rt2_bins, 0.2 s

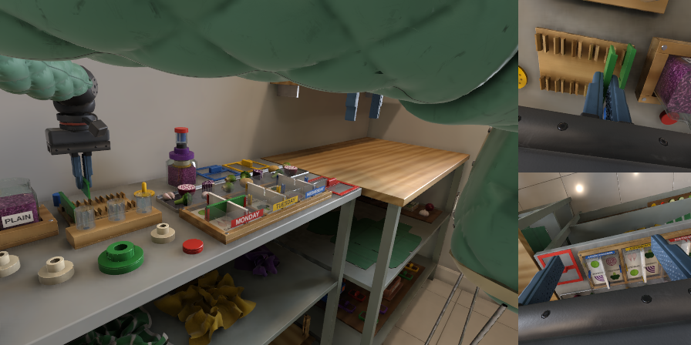R 410 -59 1109, 0 0 -100, 0 100 0, 110. L 822 402 926, 0 0 -100, 8 100 0, 6. Base. Camera 112 603 1164, 65 -71 -29, -72 -69 6

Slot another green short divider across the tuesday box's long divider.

0 128 128 128 128 128 128 0 115 107 145 129 128 102 255 128 128 128
